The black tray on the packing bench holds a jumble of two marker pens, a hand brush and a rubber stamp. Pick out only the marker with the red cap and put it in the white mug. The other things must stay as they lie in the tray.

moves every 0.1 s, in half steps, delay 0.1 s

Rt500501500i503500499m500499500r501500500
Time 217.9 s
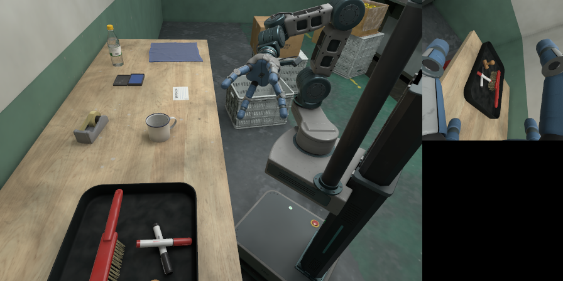C541 R534590400472533410409461515160t500407658i593500658m500593658r407500658e611549471

Rt500509501i517500491m500498500r502500500
Rt500530507i518500490m500480506r520500506
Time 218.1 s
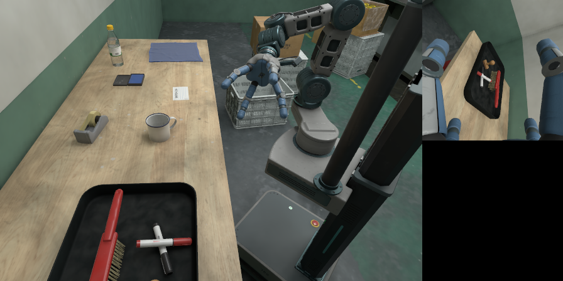C541 R534590400472533410409461515160t500407658i594500657m500593658r407500658e611549471

Rt500536507i518500490m500480506r520500506
Rt500536503i516500489m500480505r520500505
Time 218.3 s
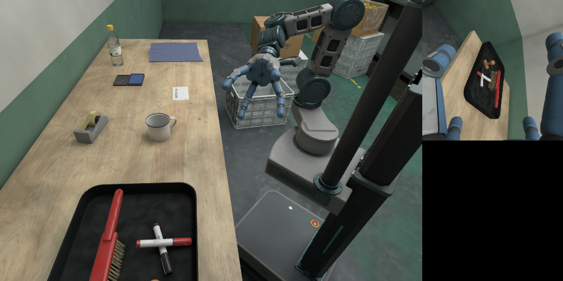C541 R534590400472533410409461515142t500424662i607500650m500585660r415500660e611549471

Rt500530498i513500490m500480503r520500503
Rt500522496i508500493m500480502r520500502
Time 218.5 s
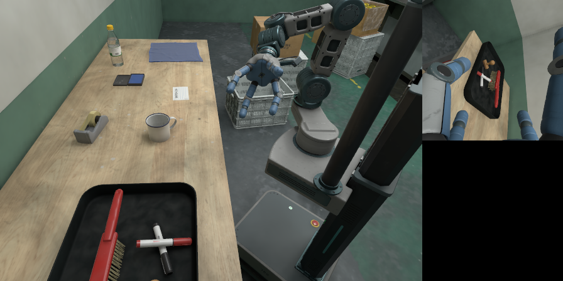C541 R534590400472533410409461515107t500447664i616500645m500573663r427500663e611549471

Rt500518494i506500494m500480501r520500501
Rm500481500r520500500
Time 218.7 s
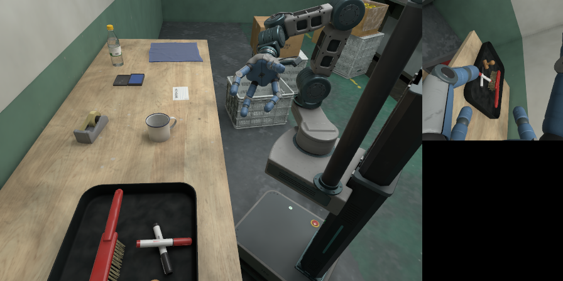C541 R534590400472533410409461515081t500461661i621500640m500561665r439500665e611549471

Rm500486499r520500499
Rm500489498r520500498
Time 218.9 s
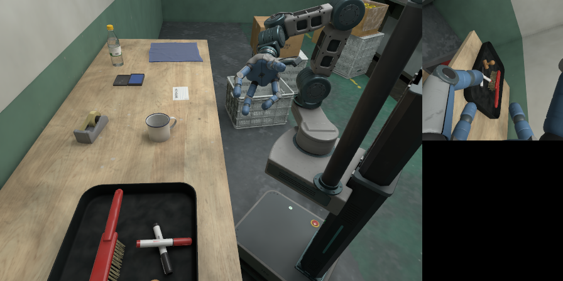C541 R534590400472533410409461515063t500468658i623500638m500550665r450500665e611549471

Rm500492498r520500497
Rm500493498r519500495
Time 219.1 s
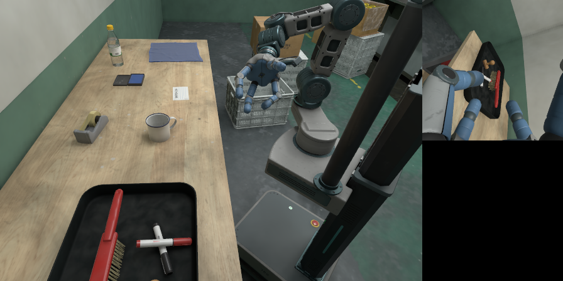C541 R534590400472533410409461515056t500469657i624500638m500544664r462500664e611549471

Rm500493497r519500494
R496500499500500498500m500494497r519500493
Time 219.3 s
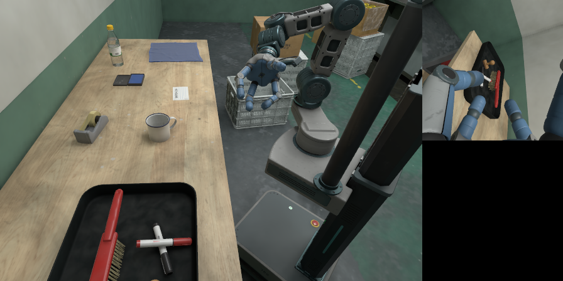C541 R534590400472533410409461515052t500469657i624500638m500540663r473500661e611549471

R485504495501502494500m500494497r518500492
R468510488500504488500m500494497r517500491
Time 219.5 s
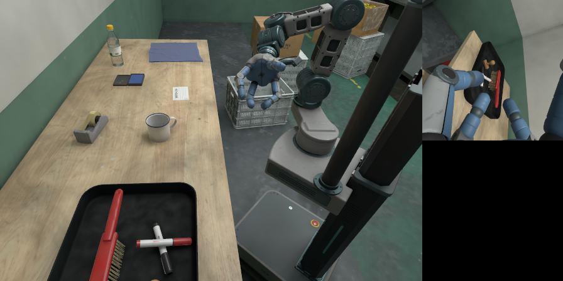C541 R534590400472533410409462515048t500469657i624500638m500536661r484500657e610549471

R452516482500504478500m500495497r517500490
R439518477501506470500r516500489
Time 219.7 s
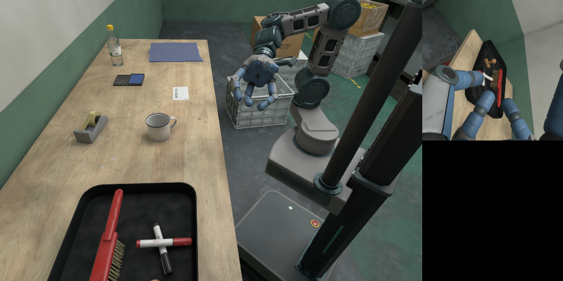C541 R530592398472535410407467516045t500469657i624500638m500533659r494500652e607549471

R432520472502510466500r515500489
R428522469504512464500r514500488
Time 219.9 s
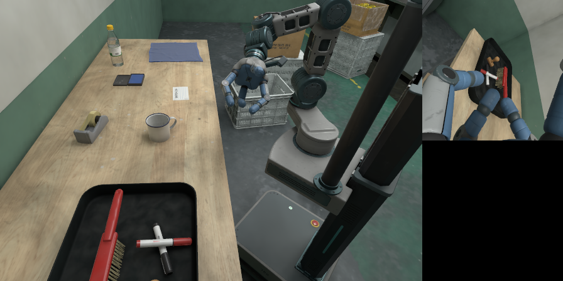C541 R523594396475538411404478518043t500469657i624500638m500531657r503500646e600549471

R425524464504514464500r514500487
R425526463502514464500r512500487
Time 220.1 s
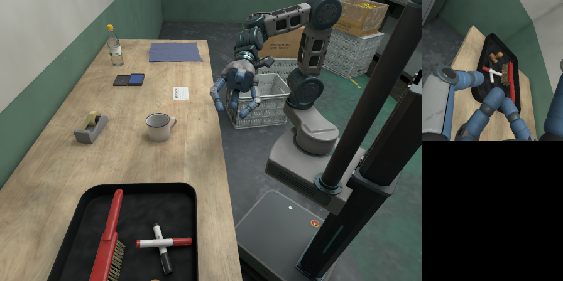C541 R516596393476543413403491522042t500469657i624500638m500530657r511500639e591549470

R428524459502514466500r509500488
R428526459504516466500r506500491
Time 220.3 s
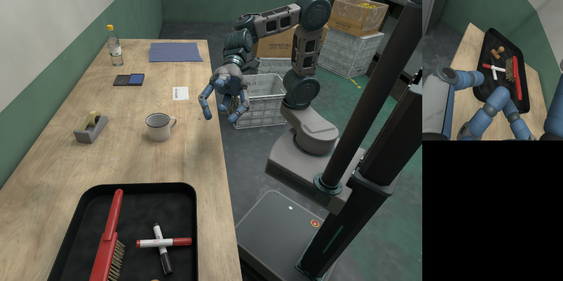C541 R508599388478547414404504526042t500469657i624500638m500530657r519500632e582549468

R429526455504518466500r503500492
R431528453504518468500r502500493
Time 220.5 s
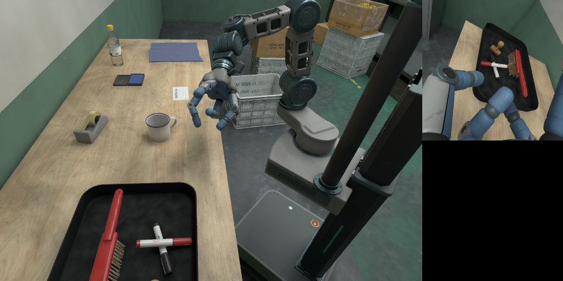C541 R500602384480551416406515532042t500469657i624500638m500530657r522500626e574550466

R432528449504518468500r501500493
R434528446504518468500r501500493
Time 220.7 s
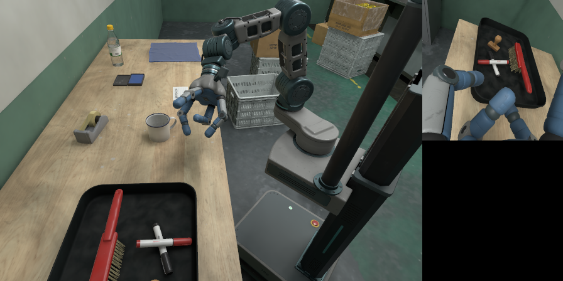C541 R493605379481554418411526538042t500469657i624500638m500530657r523500622e565552462

R437530444504520468500r501500493
R439532443504522468500r501500493
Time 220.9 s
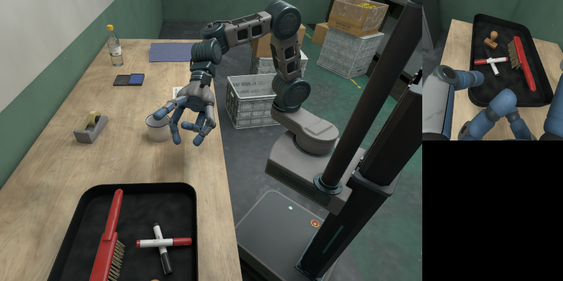C541 R487608373483558420417535544042t500469657i624500638m500530657r524500618e557554457

R441532441505522470500r501500493
R442534437505522470500r501500493
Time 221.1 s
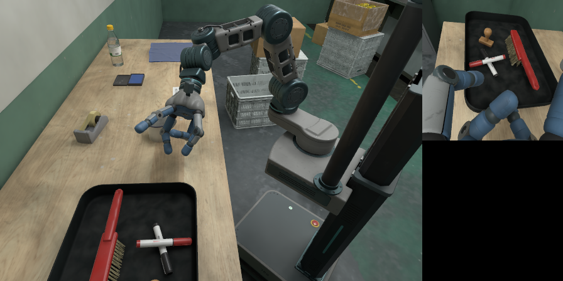C541 R480611368484561422426544550042t500469657i624500638m500530657r524500614e549556452

R446536436505524470500r500500493
R451538434505524470500r500500493
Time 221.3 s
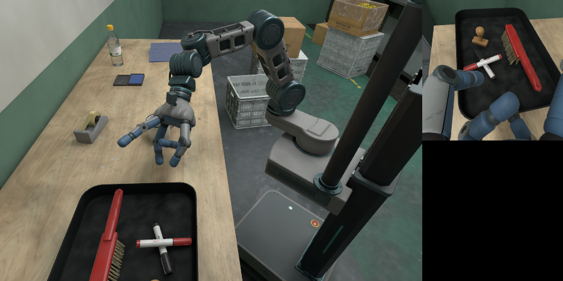C541 R474615361485564425435551557042t500469657i624500638m500530657r525500610e542558446

R455538431503524472500r500500494
R461538430503524474500r499500494
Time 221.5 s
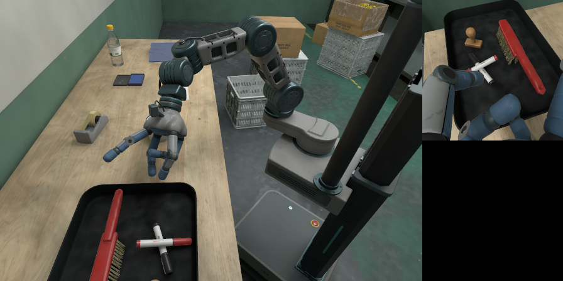C541 R469619354486567427446556563042t500469657i624500638m500530657r525500606e536561440

R469538436504524476500r499500494e463530445
R477534445503520480500r499500495
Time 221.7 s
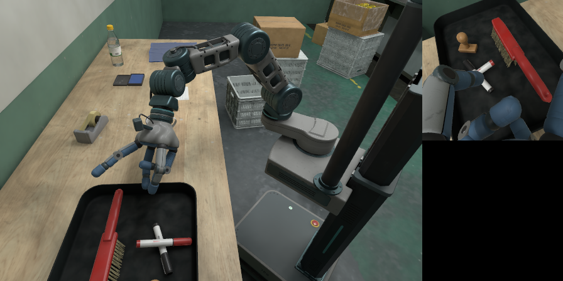C541 R465624347486570429457560568042t500469657i624500638m500530657r524500603e530564433

R487526459502514486500
R491518472501510492500
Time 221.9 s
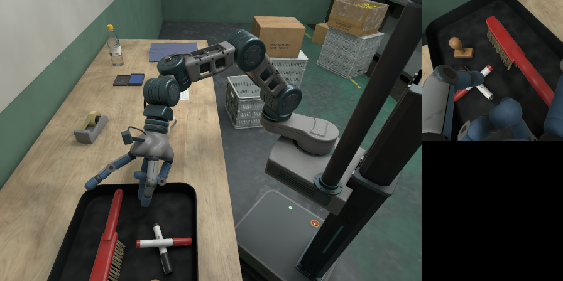C541 R463627342487571431466562571042t500469657i624500638m500530657r524500599e526567428

R497510485
hold
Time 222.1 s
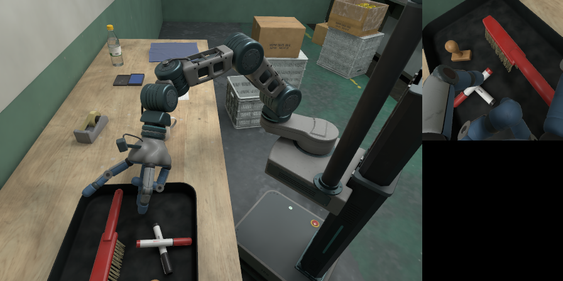C541 R462629339487572432470562572042t500469657i624500638m500530657r524500599e525568425

hold
hold
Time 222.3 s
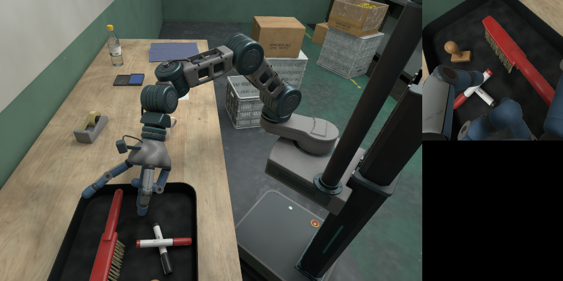C541 R463629339486572432470562572042t500469657i624500638m500530657r524500599e525568424

R500502498
R502512488
R506528475
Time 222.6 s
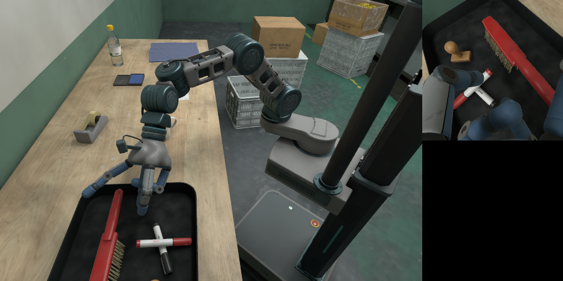C541 R462629339486572432470562572042t500469657i624500638m500530657r524500599e525568424

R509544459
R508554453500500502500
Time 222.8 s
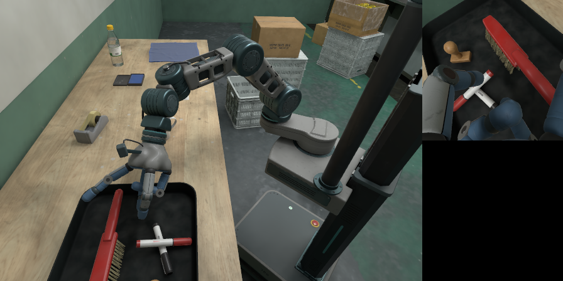C541 R463632336486572432470562572042t500469657i624500638m500530657r524500599e525569423

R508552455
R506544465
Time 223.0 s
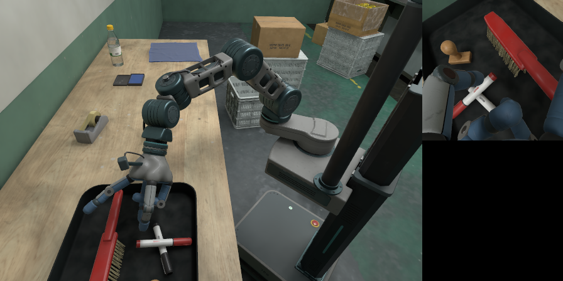C541 R464637331486572432469562572042t500469657i624500638m500530657r524500599e524571419

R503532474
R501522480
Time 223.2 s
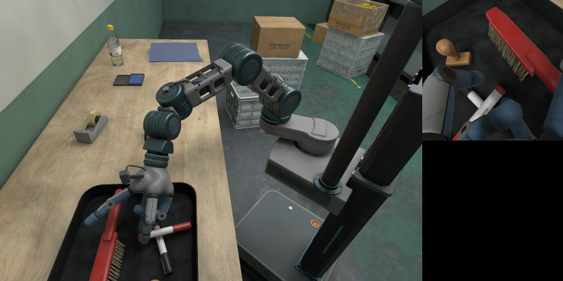C541 R464642327486572432469562572042t500469657i624500638m500530657r524500599e523573416

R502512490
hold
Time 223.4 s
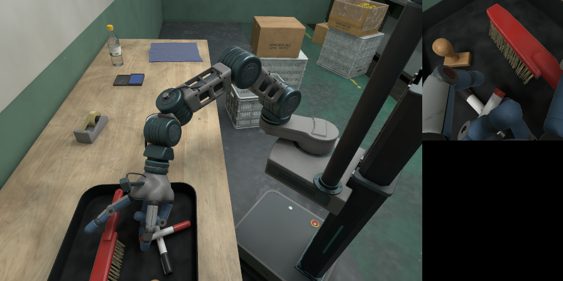C541 R465645325486572432469562572042t500469657i624500638m500530657r524500599e522574414

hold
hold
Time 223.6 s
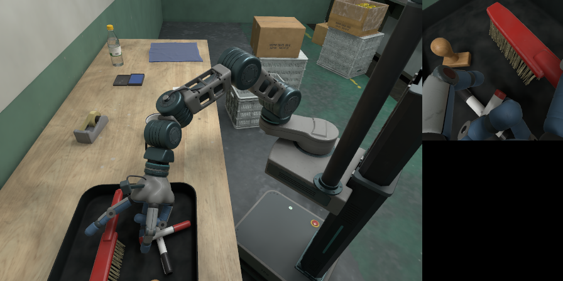C541 R465645325486572432469562572042t500469657i624500638m500530657r524500599e522575414

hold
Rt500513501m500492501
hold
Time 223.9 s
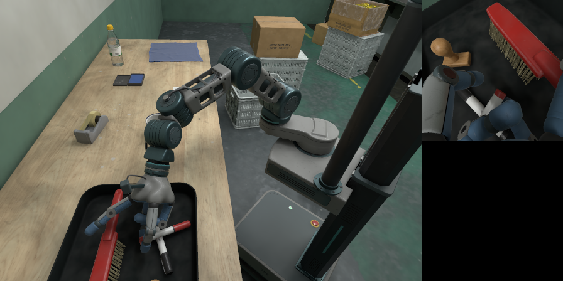C541 R465645325486572432469562572042t500469657i624500638m500530657r524500599e522574414

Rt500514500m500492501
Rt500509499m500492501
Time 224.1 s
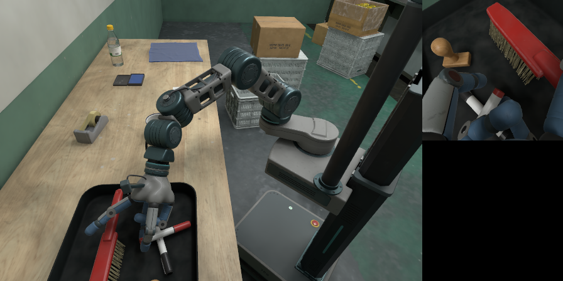C541 R465645325486572432469562572029t500478659i624500638m500526658r524500599e522574414

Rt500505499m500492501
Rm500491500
